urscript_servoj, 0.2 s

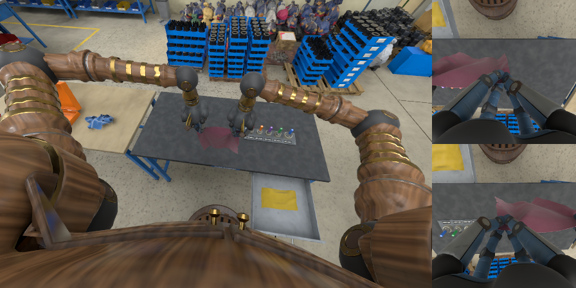R joints 35 74 -89 122 77 -97 41, 530 -32 1144, 0 5 -100, 70 71 4, 1, tips 0 -8 180, 10 0 184, 0 13 181, -11 3 181. L joints 51 94 -101 128 86 -76 32, 530 164 1144, 0 -5 -100, -71 71 -4, 0, tips 0 6 182, 13 0 184, -1 -11 184, -12 -4 181. Torso joints 514. Base. Camera 105 12 1742, 50 7 -86, 15 -99 0
servoj([0.6103, 1.2870, -1.5460, 2.1378, 1.3408, -1.6895, 0.7152]) # right
rq_move(253) # right
set_thumb([0.000, -0.008, 0.180]) # right
set_index([0.010, 0.000, 0.184]) # right
set_middle([0.000, 0.013, 0.181]) # right
set_ring([-0.011, 0.003, 0.181]) # right
servoj([0.8882, 1.6354, -1.7700, 2.2358, 1.5044, -1.3221, 0.5619]) # left
rq_move(255) # left
set_thumb([0.000, 0.006, 0.182]) # left
set_index([0.013, 0.000, 0.184]) # left
set_middle([-0.001, -0.011, 0.184]) # left
set_ring([-0.012, -0.004, 0.181]) # left
set_torso([0.514])
set_base([0.000, 0.000, 0.0000])

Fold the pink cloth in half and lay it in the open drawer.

servoj([0.6090, 1.2864, -1.5467, 2.1355, 1.3397, -1.6887, 0.7146]) # right
rq_move(255) # right
set_thumb([0.000, 0.009, 0.169]) # right
set_index([-0.020, 0.000, 0.166]) # right
set_middle([0.000, -0.013, 0.164]) # right
set_ring([0.016, 0.000, 0.164]) # right
servoj([0.8880, 1.6351, -1.7706, 2.2341, 1.5040, -1.3219, 0.5610]) # left
set_thumb([0.000, -0.015, 0.171]) # left
set_index([-0.019, 0.000, 0.164]) # left
set_middle([0.000, 0.020, 0.165]) # left
set_ring([0.014, 0.000, 0.165]) # left
set_base([-0.049, -0.039, 0.0001])
